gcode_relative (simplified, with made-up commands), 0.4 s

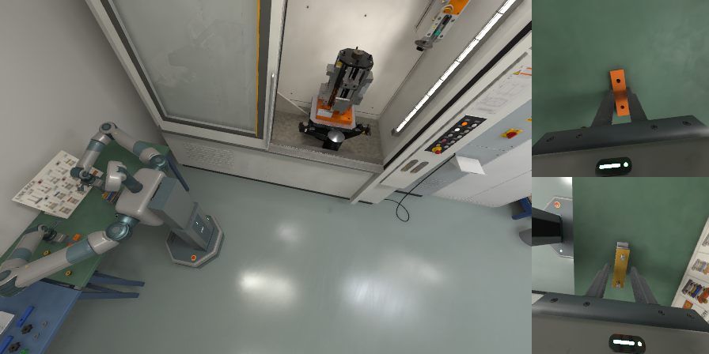R 503 -49 111, 0 0 -100, 100 -1 0, 46. L 579 321 14, 0 0 -100, -100 1 0, 27. Base. Camera -731 395 1460, 5 -52 -85, -98 -18 5

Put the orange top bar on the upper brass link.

T1 G91 G1 X2.7 Y-69.6 Z10.1 A-0.1 B0.1 C0.0 S46.3
T2 G91 G1 X-2.7 Y-62.7 Z42.4 A0.0 B0.0 C0.0 S14.6
